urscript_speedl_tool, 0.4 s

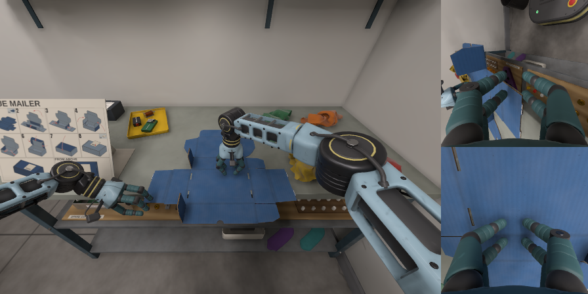R 38 491 442, 0 100 0, -100 0 -2, 24, tips 18 -20 131, 19 20 131, -19 19 131, -19 -20 131. L -250 498 289, 74 67 1, -67 74 -1, 24, tips 18 20 131, 19 -20 131, -19 -20 132, -19 20 131. Base. Camera 1329, 0 65 76, 100 0 0

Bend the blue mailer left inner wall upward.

speedl(in_tool([0.000, 0.000, 0.000, 0.00, 0.00, 0.00]), a=5) # right
rq_move(191) # right
set_thumb([0.003, 0.002, 0.002]) # right
set_index([0.000, -0.002, 0.002]) # right
set_middle([0.000, 0.000, 0.000]) # right
set_ring([0.000, 0.000, 0.000]) # right
speedl(in_tool([-0.006, -0.104, -0.050, 0.00, 0.00, 0.00]), a=5) # left
rq_move(201) # left
set_thumb([0.000, 0.000, 0.000]) # left
set_index([0.000, 0.000, 0.000]) # left
set_middle([0.000, 0.000, 0.000]) # left
set_ring([0.000, 0.000, 0.000]) # left
set_base([0.000, 0.000, 0.000])
